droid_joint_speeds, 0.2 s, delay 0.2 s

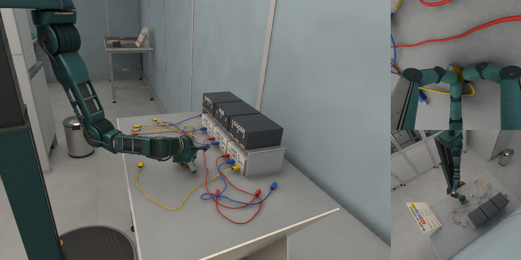R joints 57 16 84 70 -84 107, 454 -250 11, 47 25 -85, -81 -27 -53, 7, tips 0 -7 138, 18 10 137, -7 4 135. Torso joints 663. Base. Camera -25 -1034 596, 48 77 -42, 85 -52 3

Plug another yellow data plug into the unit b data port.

[0.00, -0.03, 0.06, 0.00, -0.01, 0.02, 0.85, 0.000, -0.034, 0.009, 0.027, 0.013, -0.001, -0.048, 0.029, 0.001, 0.001, 0.000, 0.000, 0.00]
